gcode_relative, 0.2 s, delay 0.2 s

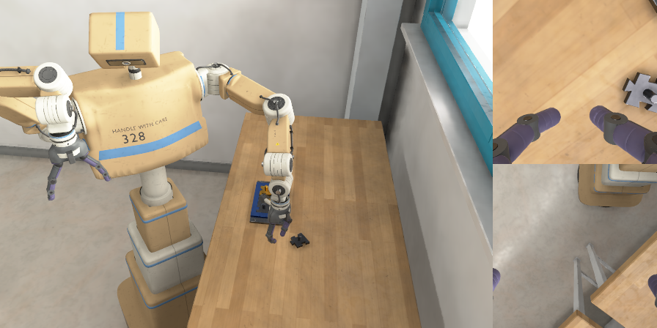R 304 -275 436, 0 0 -100, 0 100 0, 126, tips 0 -74 146, 0 74 147. L 474 261 99, 0 0 -100, -26 97 0, 25, tips 0 21 146, 0 -20 147. Base. Camera 1282 -319 1186, -68 39 -62, 50 86 -1

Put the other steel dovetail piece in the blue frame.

T1 G91 G1 X-0.2 Y0.6 Z0.2
T2 G91 G1 X-3.3 Y32.2 Z-5.5 A-0.1 B0.0 C-0.4 S25.1
